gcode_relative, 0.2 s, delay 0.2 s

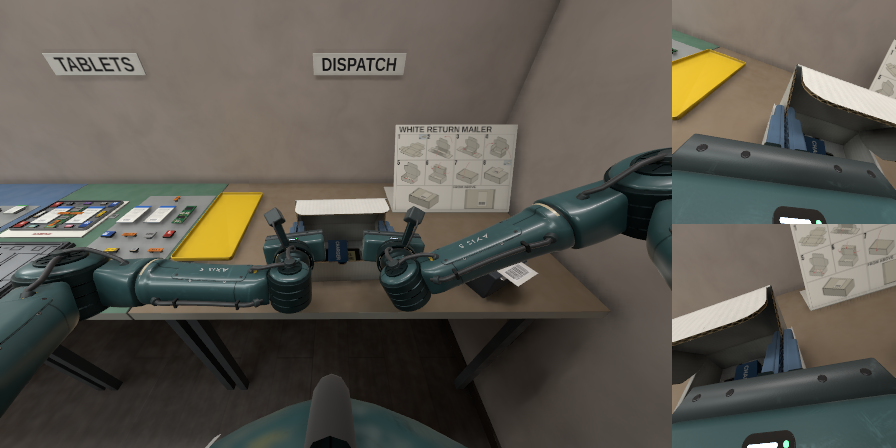R 526 -121 959, 97 -6 -24, -7 -100 -5, 3. L 523 79 961, 97 8 -24, 10 -99 7, 3. Base. Head -1 38. Camera 115 -1 1289, 79 -1 -61, -2 -100 0

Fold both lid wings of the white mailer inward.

T1 G91 G1 X0.0 Y0.0 Z0.0 A0.0 B0.0 C0.0 S4.4
T2 G91 G1 X0.0 Y0.1 Z0.0 A0.3 B-0.1 C-0.3 S4.4
